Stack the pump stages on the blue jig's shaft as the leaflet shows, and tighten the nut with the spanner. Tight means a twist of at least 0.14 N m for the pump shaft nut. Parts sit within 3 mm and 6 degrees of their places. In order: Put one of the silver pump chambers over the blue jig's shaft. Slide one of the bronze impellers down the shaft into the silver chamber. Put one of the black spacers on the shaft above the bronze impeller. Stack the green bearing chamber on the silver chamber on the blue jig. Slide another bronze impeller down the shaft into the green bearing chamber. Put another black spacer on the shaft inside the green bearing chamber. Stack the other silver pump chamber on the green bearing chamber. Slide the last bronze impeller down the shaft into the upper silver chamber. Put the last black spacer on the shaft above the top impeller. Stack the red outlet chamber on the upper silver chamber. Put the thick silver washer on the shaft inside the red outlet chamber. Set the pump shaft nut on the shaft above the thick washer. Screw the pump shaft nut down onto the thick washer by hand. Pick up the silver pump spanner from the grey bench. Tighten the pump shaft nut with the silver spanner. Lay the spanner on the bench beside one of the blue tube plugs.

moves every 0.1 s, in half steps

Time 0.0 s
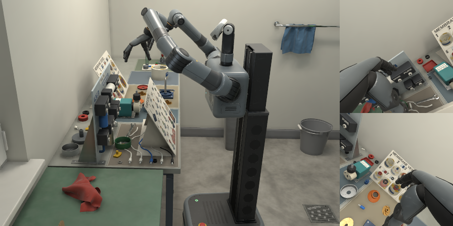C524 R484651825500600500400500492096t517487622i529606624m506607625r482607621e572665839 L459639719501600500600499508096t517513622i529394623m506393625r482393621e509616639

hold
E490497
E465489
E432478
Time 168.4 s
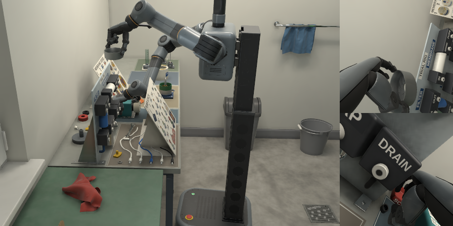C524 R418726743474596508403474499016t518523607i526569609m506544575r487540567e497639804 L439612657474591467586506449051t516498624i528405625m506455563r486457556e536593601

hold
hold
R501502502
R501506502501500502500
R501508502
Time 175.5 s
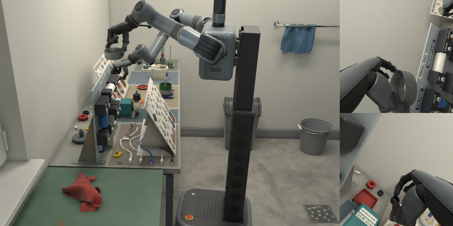C524 R424683770474597500404474493007t517529608i525559609m506545563r487542557e513606835 L439612657474591467586506449051t517498624i528405625m506455563r486457556e536593601

R507506481500494500500e501524504
R510508475500492500500e501528504
R510508470500492500500e498538501
R514510464500490500500e500548500
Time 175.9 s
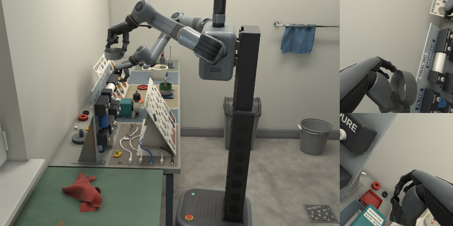C524 R425685765475597499404475489007t517529608i525559609m506545563r487542557e514613835 L439612657474591467586506449051t518498624i528405625m506455563r486457556e536593601

R514506461501488502500e503550500 Lt501476499i498522500
R518506460501486502500e507560499
R520506459501484502500e513566499
R519502462501484502500e516570497
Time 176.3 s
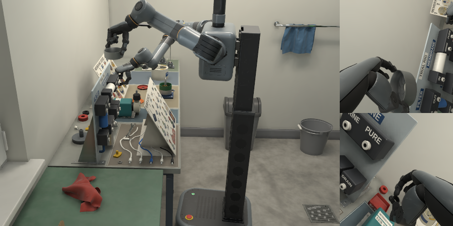C524 R429686756475597497406475478007t517529608i525559609m506545563r487542557e515625835 L438612657474591467586506449051t516498624i528405625m506455563r486457556e536593601

R521500466501484502500e522576494
R519496473501484502500e530578495
R518494484501484502500e537580494
R517490498501484502500e546582492
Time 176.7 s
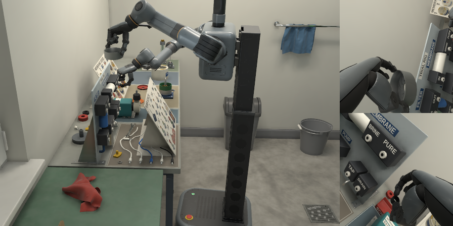C524 R433686749474597495410474466007t517529608i525559609m506545563r487542557e521642834 L439612657474591467586506449051t516498624i528405625m506455563r486457556e536593601

R515488517501486504500e556580491
R512490540501488504500e566574490
R513496563503490503500e576568489
R516500582e581562490
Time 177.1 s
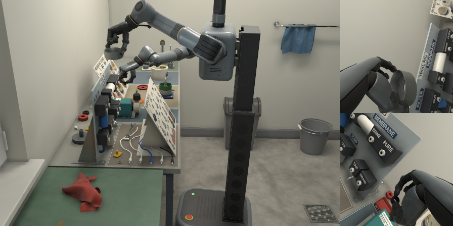C524 R436684755473596493413473458007t517529608i525559609m506545563r487542557e535658832 L439612657474591467586506449051t516498624i528405625m506455563r486457556e536593601

R521506599503498503500e587554490
R528514614503500503500e594544489 Lt504476499
R537518624501504502500e597534486
R545522630501506502500e597528484
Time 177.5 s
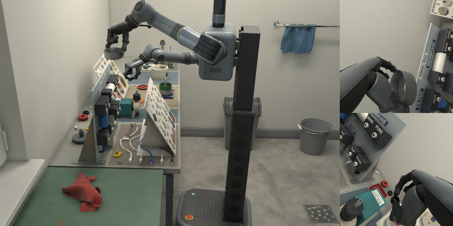C524 R442686781472596494414472457007t517529608i525559609m506545563r487542557e556668830 L438612657474591467586506449051t517498624i528405625m506455563r486457556e536593601

R554524631504508502500e596520482
R563526629504510502500e593512479
R569524623503510500500e591506476
R573522617503510500500e584502474
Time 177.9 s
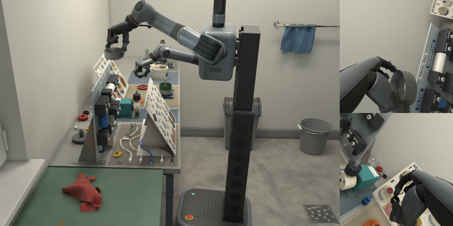C524 R455692809470595497412471462007t517529608i525559609m506545563r487542557e577671825 L439612657474591467586506449051t517498624i528405625m506455563r486457556e536593601

R577520608503510500500e575498474
R577516600501508502500e568496475
R578512591501508502500e560492477 Lt502477499
R574510581502508499500e552490478
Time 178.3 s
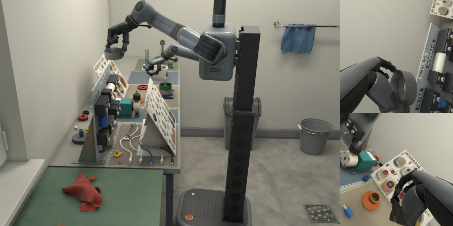C524 R472696832469595500410471467007t517529608i525559609m506545563r487542557e593670820 L439612657474591467586506449051t517498624i528405625m506455563r486457556e536593601

R569506570502506499500e542490481
R563504559502506499500e538490485
R554502549e531490486
R546500540500504500500
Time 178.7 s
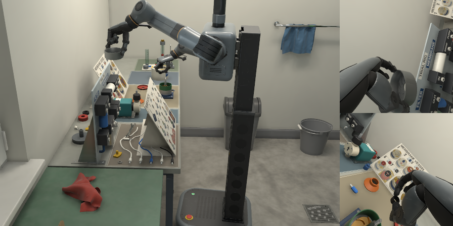C524 R485697845469595502409471471007t517529608i525559609m506545563r487542557e602668816 L439612657474591467586506449051t517498624i528405625m506455563r486457556e536593601

R535500531
R524500519
R512498511
hold
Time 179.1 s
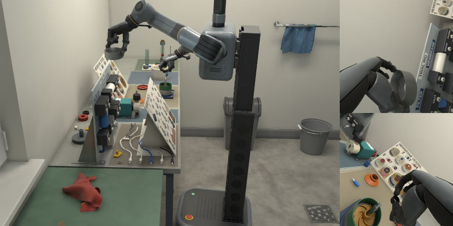C524 R491696850469595502409471472007t517529608i525559609m506545563r487542557e604666815 L439612657474591467586506449051t517498624i528405625m506455563r486457556e536593601

hold
R502508493496500495500
R504516489491500489500
R507524486484500485500
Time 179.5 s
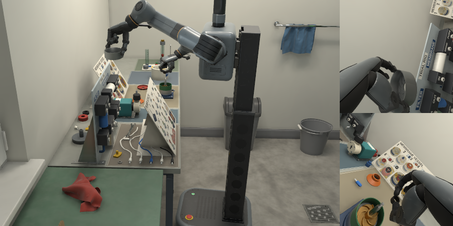C524 R491698849471596500408472472007t517529608i525559609m506545563r487542557e604666816 L439612657474591467586506449051t517498624i528405625m506455563r486457556e536593601

R505530485483500483500 Lt501476499
R502530487488500489500
R502526493493500495500
R503526497
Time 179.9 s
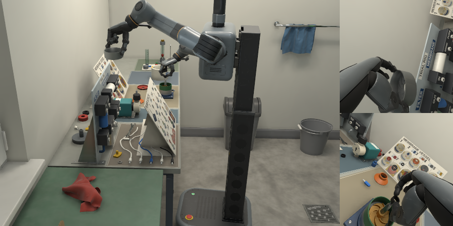C524 R492705846481598490406479475007t517529608i525559609m506545563r487542557e602666817 L439612657474591467586506449051t516497624i528405625m506455563r486457556e536593601

R503526500
R501524502
R500524500
R500520500496498493500
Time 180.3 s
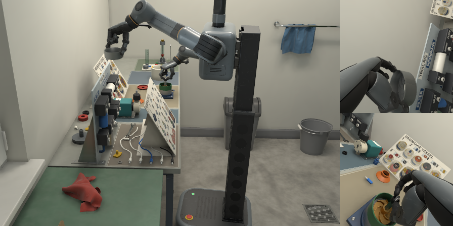C524 R492710846481598490406479475007t517529608i525559609m506545563r487542557e602667816 L439612657474591467586506449051t516497624i528405625m506455563r486457556e536593601

R500514500494498487500
R500514500491498484500
R500514500490498482500 Lt504477500
R500514500491498484500
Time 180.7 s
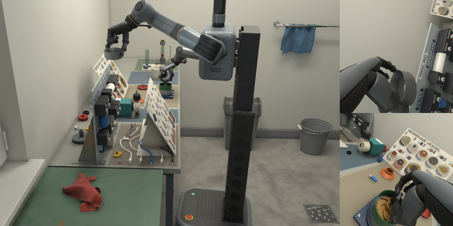C524 R492713846493598483404488474007t516529608i525559609m506545563r487542557e597666821 L439612657474591467586506449051t516498624i528405625m506455563r486457556e536593601

R501512502494500487500
R503514500
R503516500
R503516500
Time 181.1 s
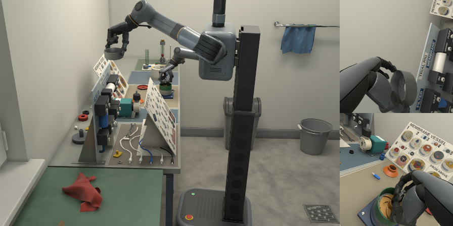C524 R493717846499598480404493475006t516529608i525559609m506545563r487542557e595666823 L438612657474591467586506449051t517498624i528405625m506455563r486457556e536593601

R503514500
hold
R501504502
hold
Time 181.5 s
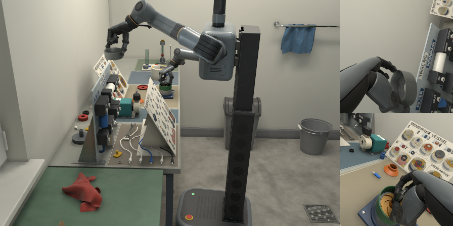C524 R493718846498598481404493475006t516529608i525559609m506545563r487542557e595666822 L439612657474591467586506449051t517498624i528405625m506455563r486457556e536593601

Rt503508497i499491495r500501499
Rt502506498i499493496
R500502500t501502499i500497499r500499500
Rt500499500i500501500r500499501 Lt501476499
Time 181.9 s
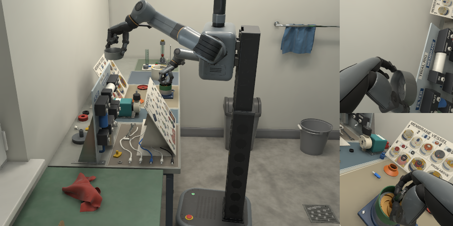C524 R493718846498598481404493475006t517529608i525559609m506545563r486543556e595666822 L439612657474591467586506449051t517498624i528405625m506455563r486457556e536593601

Rt500499500i500502500
R500498500t500498500i500503500
R500488500t500497500i500503500
R501474502t500496500i500504500
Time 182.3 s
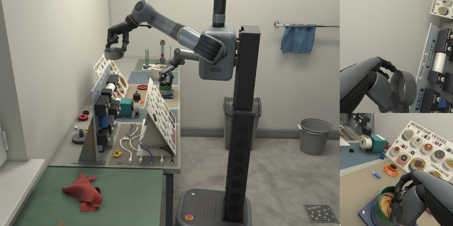C524 R493717846498598481403493475010t516527608i525562609m506545563r487542557e595666823 L439612657474591467586506449051t516498624i528405625m506455563r486457556e536593601

R501458502t500499500i500504500m500499504r500499503
R500448497500498500500m500500506r500499505 Lt504477499
R501452477499496498500t501502500m500501507r500498506
R503466455499494498500t501498500i501503500m500500506r500499506
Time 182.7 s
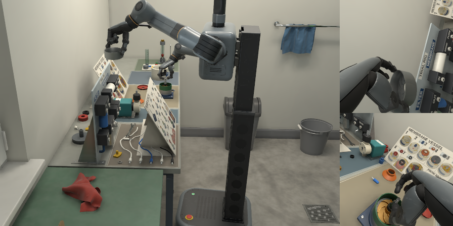C524 R493709845499598481404494474013t517525608i526566609m506544568r487541561e597664824 L439612657474591467586506449051t516498624i528405625m506455563r486457556e536593601

R502488439500488500500i500504500m500500505
R503510428500482500500m500499504r500500503
R502522421502474499500
R503526412500466497500
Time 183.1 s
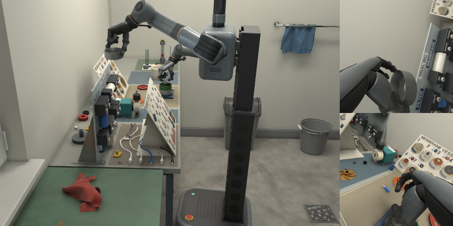C524 R494708831501598481407494463017t517524608i526569609m506544574r487540566e599664822 L439612657474591467586506449051t517498624i528405625m506455563r486457556e536593601

R504530398500456497500
R503532388500450497500
R503534383503446497500
R505534381503446497500e460518506
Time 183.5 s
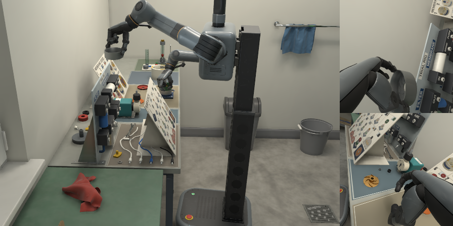C524 R495716805511598486428498430017t517524608i526570609m506544574r487540566e594665825 L439612657474591467586506449051t517498624i528405625m506455563r486457556e536593601

R506534380502450499500
R506534383502456499500
R507540398502468499500
R504546419500480500500
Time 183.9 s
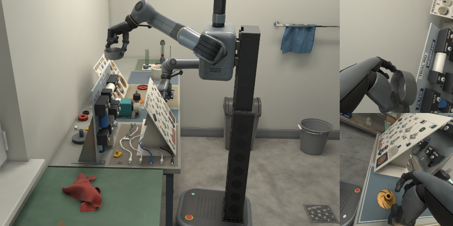C524 R497724780516598492455501411017t517523608i526570609m506544574r487540566e584670824 L439612657474591467586506449051t517498624i528405625m506455563r486457556e536593601

R503542452498490501500
R503532479
R502518496
hold
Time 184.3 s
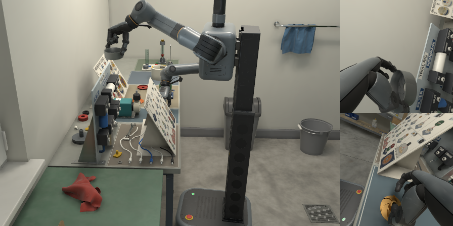C524 R497731774516598493459500409017t517523608i526570609m506544574r487540566e582673821 L439612657474591467586506449051t517498624i528405625m506455563r486457556e536593601

hold
hold
hold
R498502501
R498506504
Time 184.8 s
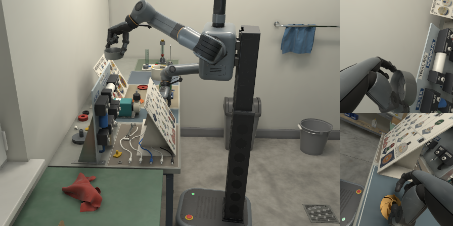C524 R497731774516598493458500409017t517523608i526570609m506544574r487540566e582673821 L439612657474591467586506449051t517498624i528405625m506455563r486457556e536593601

R497508505500502500500
R497508505
R498508504
R500510500501500502500
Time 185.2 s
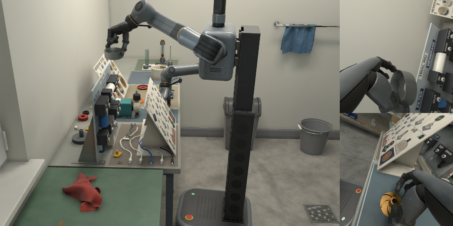C524 R496734775516598493458500409017t517523608i526570609m506544574r487540566e582673821 L439612657474591467586506449051t517498624i528405625m506455563r486457556e536593601

R500510500
R500510500
R500510500
R501512502
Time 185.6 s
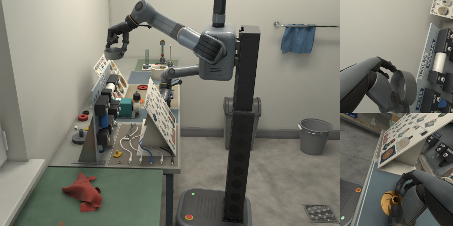C524 R496736775516599493458500409017t517523608i526570609m506544574r487540566e581673821 L439612657474591467586506449051t517498624i528405625m506455563r486457556e536593601

R501510502
R502508499 Lt501476499
hold
R500502500
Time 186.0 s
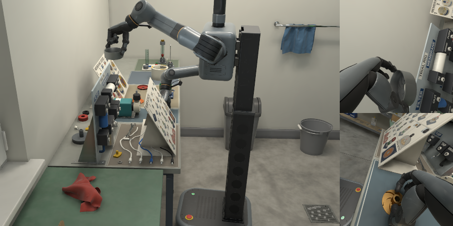C524 R496737775516599493458500409017t517523608i526570609m506544574r487540566e581674820 L439612657474591467586506449051t516498624i528405625m506455563r486457556e536593601

Rt500503500i500497500
Rt500505500i500495500
Lt504477499
Ri500495500
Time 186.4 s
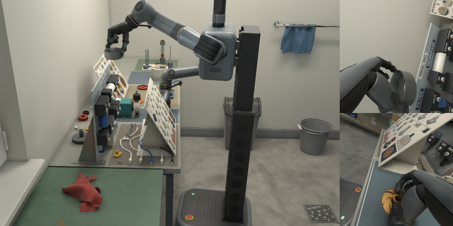C524 R496737775516599493458500409011t518527608i526566609m506544574r487540566e581674820 L439612657474591467586506449051t515498624i528405625m506455563r486457556e536593601

Ri500495500
Rt500501500i500495500
Rt499502500i499495500
Rt499501500i500500499
